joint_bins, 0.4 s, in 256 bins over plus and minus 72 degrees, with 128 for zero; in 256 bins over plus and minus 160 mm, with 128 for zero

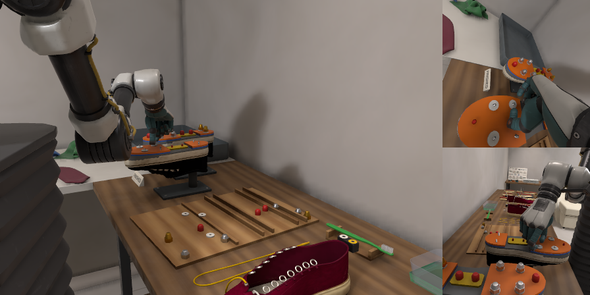R joints 31 4 81 -1 -75 7, 604 -277 158, 0 0 -100, 99 -14 0, 17, tips 17 24 107, 17 69 108, 6 43 74, -10 41 64, -22 39 59. Torso joints 419. Base. Camera -530 -368 418, 97 -10 -24, -10 -99 -1

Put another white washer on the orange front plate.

128 130 137 130 119 127 47 128 128 128 128 128 128 128 128 128 128 128 129 128 128 128 128 128 128 128
